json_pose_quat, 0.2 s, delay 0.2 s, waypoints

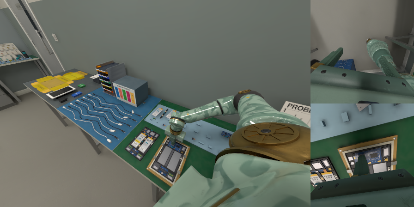R 308 -366 927, 0 0 -100, -94 -35 0, 0. L 299 398 1161, 0 0 -100, 0 -100 0, 110. Base. Camera 95 -53 1529, 62 -48 -62, -62 -79 0
{"right": {"position": [0.308, -0.366, 0.927], "rotation": [0.000, -0.821, 0.571, 0.000], "gripper": 0.000}, "left": {"position": [0.299, 0.398, 1.161], "rotation": [0.002, 1.000, 0.000, -0.002], "gripper": 0.110}, "base": [0.000, 0.000, 0.000]}

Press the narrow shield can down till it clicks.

{"right": {"position": [0.308, -0.366, 0.931], "rotation": [-0.001, -0.821, 0.571, 0.001]}, "left": {"position": [0.298, 0.397, 1.162], "rotation": [0.000, 1.000, 0.001, 0.000]}, "base": [0.001, 0.000, 0.000]}
